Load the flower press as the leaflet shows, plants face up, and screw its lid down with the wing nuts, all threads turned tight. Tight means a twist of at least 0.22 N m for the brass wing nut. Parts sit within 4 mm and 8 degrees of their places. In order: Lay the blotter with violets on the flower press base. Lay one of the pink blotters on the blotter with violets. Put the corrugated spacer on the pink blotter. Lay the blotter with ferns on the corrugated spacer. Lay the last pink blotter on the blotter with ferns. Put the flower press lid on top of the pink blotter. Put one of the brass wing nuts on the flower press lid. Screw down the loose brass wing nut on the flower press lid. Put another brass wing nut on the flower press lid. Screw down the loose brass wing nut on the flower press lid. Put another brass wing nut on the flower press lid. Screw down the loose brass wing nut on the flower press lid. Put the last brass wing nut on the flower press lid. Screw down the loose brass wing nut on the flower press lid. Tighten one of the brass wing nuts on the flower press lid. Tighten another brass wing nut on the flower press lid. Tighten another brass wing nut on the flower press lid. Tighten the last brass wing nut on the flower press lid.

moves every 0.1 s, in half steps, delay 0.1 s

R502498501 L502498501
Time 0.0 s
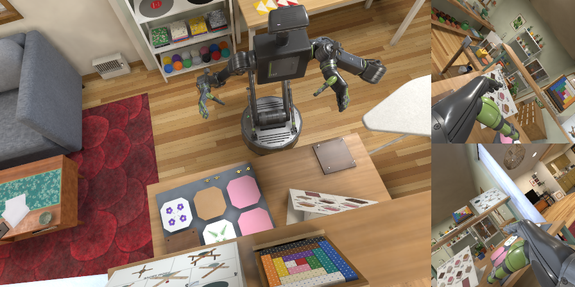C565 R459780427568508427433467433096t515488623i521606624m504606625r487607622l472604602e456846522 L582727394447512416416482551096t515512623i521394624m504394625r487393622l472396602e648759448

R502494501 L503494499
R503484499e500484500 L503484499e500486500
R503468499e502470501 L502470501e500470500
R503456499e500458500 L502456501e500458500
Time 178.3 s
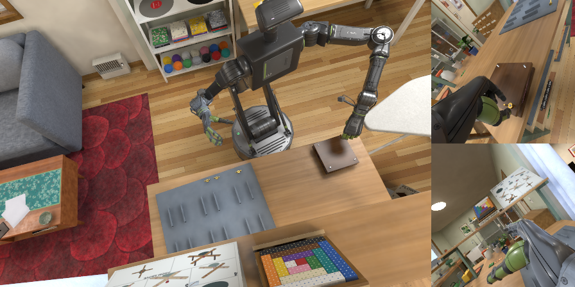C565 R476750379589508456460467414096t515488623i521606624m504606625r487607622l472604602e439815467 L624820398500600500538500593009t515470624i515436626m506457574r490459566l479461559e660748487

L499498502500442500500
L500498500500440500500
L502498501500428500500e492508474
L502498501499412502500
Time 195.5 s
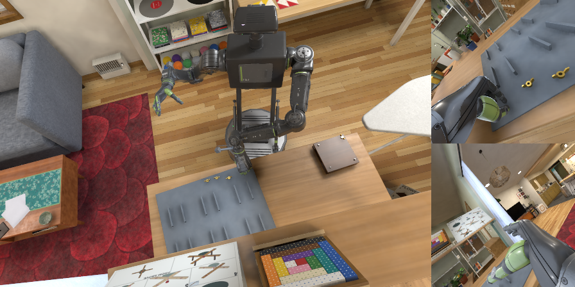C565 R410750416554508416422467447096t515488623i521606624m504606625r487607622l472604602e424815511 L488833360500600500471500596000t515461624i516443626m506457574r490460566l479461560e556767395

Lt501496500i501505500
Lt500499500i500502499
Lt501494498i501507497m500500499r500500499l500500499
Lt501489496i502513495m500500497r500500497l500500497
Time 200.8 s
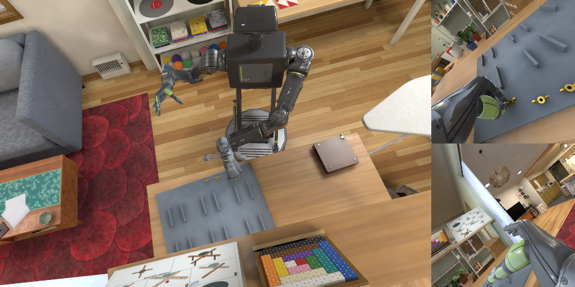C565 R410750416554508416422467447096t515488623i521606624m504606625r487607622l472604602e424815511 L475834352500600500463500593000t515458624i516445625m506456569r490460561l479460556e538771402

L503496502m500500497r500500497l500500498
hold
Lm500500497r500499497l500499498
hold
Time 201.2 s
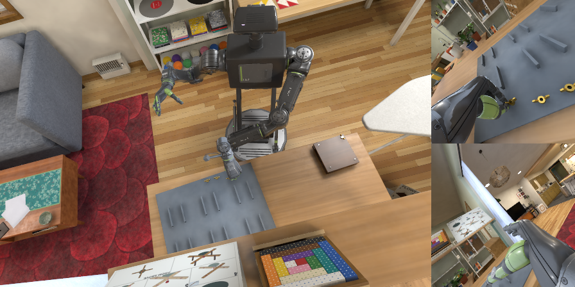C565 R410750416554508416422467447096t515488623i521606624m504606625r487607622l472604602e424815511 L475833352500600500463500593000t515458624i516445625m506456566r490460559l479460554e538771402

L502494501
L502484501m500499498r499499499l500499499
L503474502
L503468502
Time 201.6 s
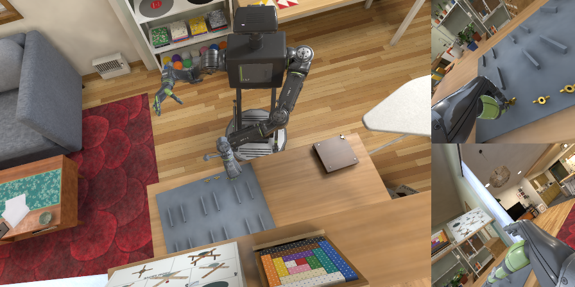C565 R410750416554508416422467447096t515488623i521606624m504606625r487607622l472604602e424815511 L475831352500600500463500593000t515458624i516445625m507456564r490459557l478459552e538771401

L503456502r500498499l500500499
L508440502
L526438503500496500500
L556448507500490500500
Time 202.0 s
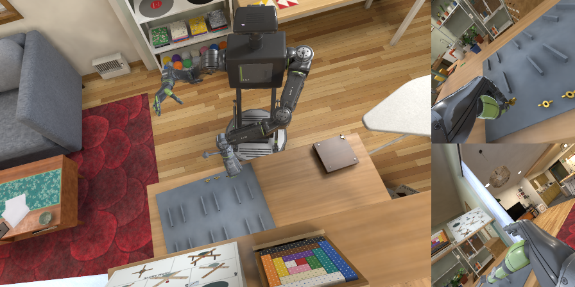C565 R410750416554508416422467447096t515488623i521606624m504606625r487607622l472604602e424815511 L477820352500600500462500592000t515458624i516445625m507455563r490457556l478459551e542765398

L584468507500484500500
L600484507500482500500
L606496508500482500500e588504484
L609502507501482498500e587504490
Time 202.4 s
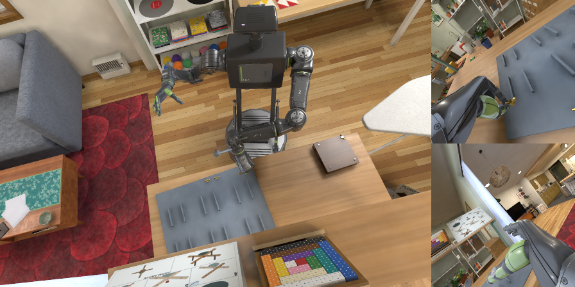C565 R410750416554508416422467447096t515488623i521606624m504606625r487607622l472604602e424815511 L494816353500600499452500588000t515458624i516445625m507455563r490457556l478459551e555765395

L606502508503482499500e584502495
L606500508502480501500
L606500508500482500500
L606500508501482498500e586482508
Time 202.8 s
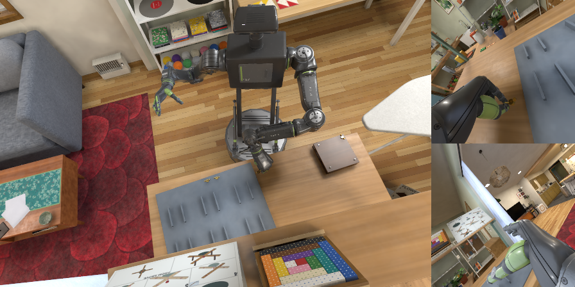C565 R410750416554508416422467447096t515488623i521606624m504606625r487607622l472604602e424815511 L517816354499600500440500580000t515458624i516445625m507455563r490457556l478459551e575765393

L608500509501482498500e582472510
L606500508500482500500
L606502508502482501500
L607500506502480501500
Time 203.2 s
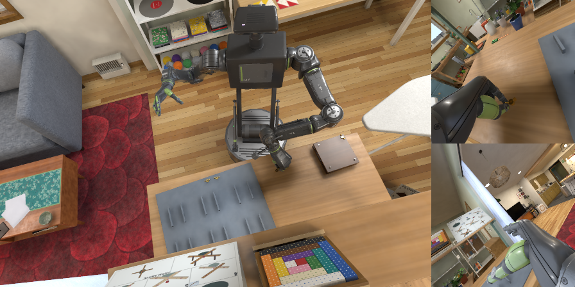C565 R410750416554508416422467447096t515488623i521606624m504606625r487607622l472604602e424815511 L542817356500600500429500570000t515458624i516445625m507455563r490457556l478459551e598763398

L606500508501480498500e572496532
L606498508501482498500e571492536
L606498508500482500500e571492541
L606500508500482500500e569492544
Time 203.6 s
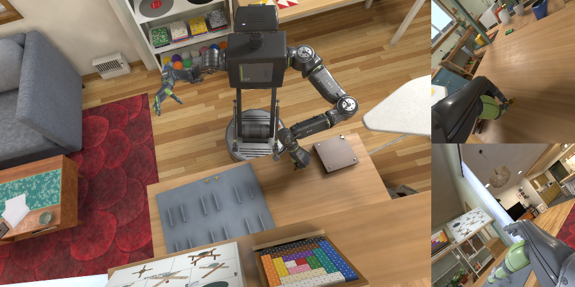C565 R410750416554508416422467447096t515488623i521606624m504606625r487607622l472604602e424815511 L565817357500600500420500560000t515458624i516445625m507455563r490457556l478459551e614762406

L605500505500482500500e562490545
L604498507500482500500
L602500508501482498500
L597500507499482497500
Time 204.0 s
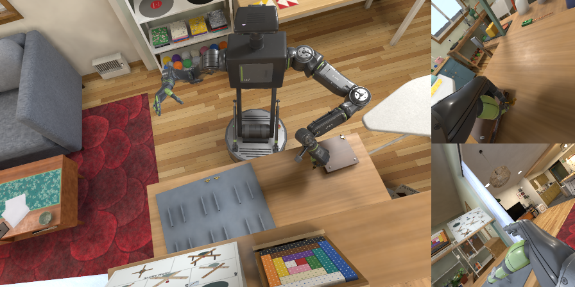C565 R410750416554508416422467447096t515488623i521606624m504606625r487607622l472604602e424815511 L588817358500600501412500548000t515458624i516445625m507455563r490457556l478459551e627760417

L585500505498486499500
L569498505500488500500
L553498505500490500500
L537498503500494500500
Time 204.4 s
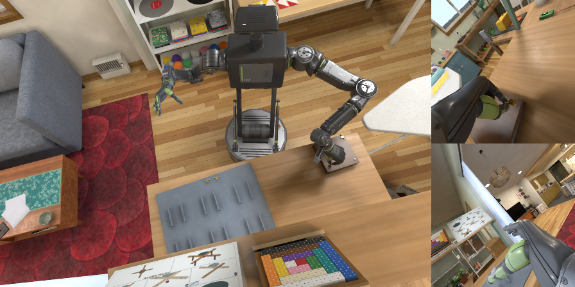C565 R410750416554508416422467447096t515488623i521606624m504606625r487607622l472604602e424815511 L602817359500600500408500540000t515458624i516445625m507455563r490457556l478459551e633760423

L522500501500496500500
L509498501
hold
hold
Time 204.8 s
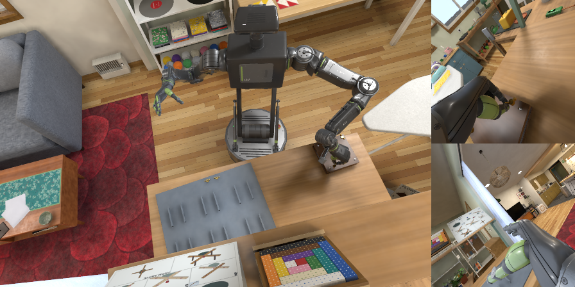C565 R410750416554508416422467447096t515488623i521606624m504606625r487607622l472604602e424815511 L606817359500600500408500538000t515458624i516445625m507455563r490457556l478459551e635760426

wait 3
L497500501
L496500500e498496496
Le499490497
L500498500
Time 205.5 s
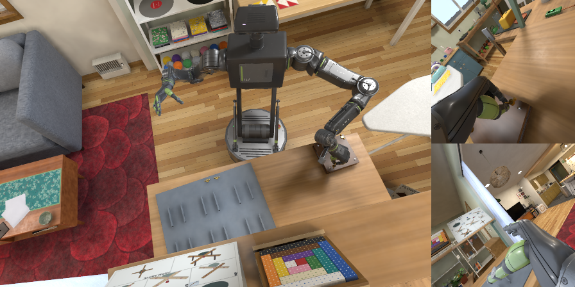C565 R410750416553508416422467447096t515488623i521606624m504606625r487607622l472604602e424815511 L606817359500600500408500538000t515458624i516445625m507455563r490457556l478459551e634759425

hold
L499498502498500499500
L492502502496500495500
L484508504496500491500
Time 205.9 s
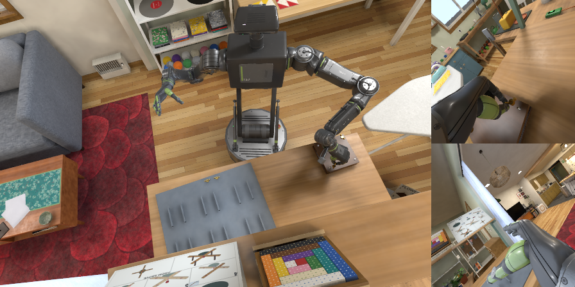C565 R410750416554508416422467447096t515488623i521606624m504606625r487607622l472604602e424815511 L606818359501600499407501538000t515458624i516445625m507455563r490457556l478459551e634758425

L479510504494500490500
L482508503494500490500
hold
hold
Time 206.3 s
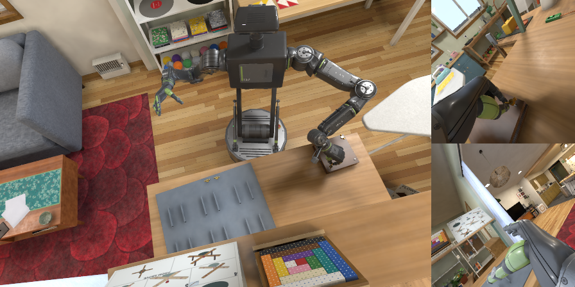C565 R410750416554508416422467447096t515488623i521606624m504606625r487607622l472604602e424815511 L602820360508600496408509538000t515458624i516445625m507455563r490457556l478459551e632760422

hold
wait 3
L502498501
hold
hold
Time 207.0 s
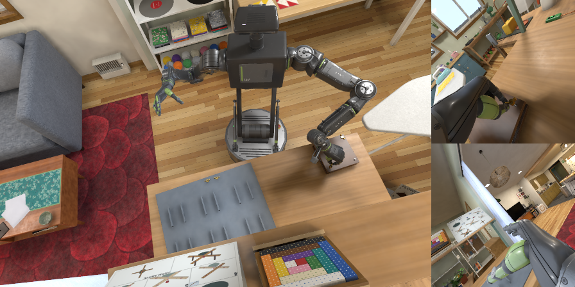C565 R410750416554508416422467447096t515488623i521606624m504606625r487607622l472604602e424815511 L603820360508600496408509538000t515458624i516445625m507455563r490457556l478459551e632760422

hold
L499502502502500501500
L499506502
L501506503502500501500
L503506502
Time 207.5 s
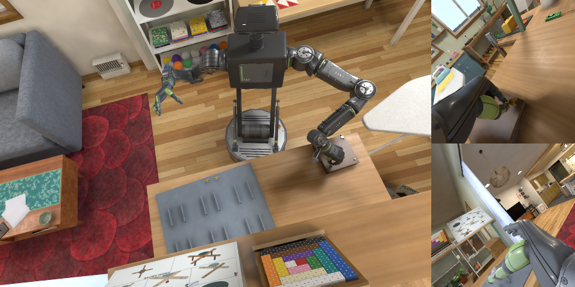C565 R410750416554508416422467447096t515488623i521606624m504606625r487607622l472604602e424815511 L602821360507600497408508538000t515458624i516445625m507455563r490457556l478459551e632761422

L503506502
L503504502
L501504503
L499506502
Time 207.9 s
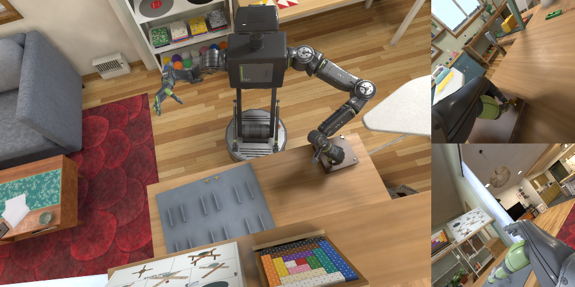C565 R410750416554508416422467447096t515488623i521606624m504606625r487607622l472604602e424815511 L603822360507600497408508538000t515458624i516445625m507455563r490457556l478459551e632761422

L497506501
L500506500t501492497i501509497
Lt500497499i500503499
Lt500501500i500499500
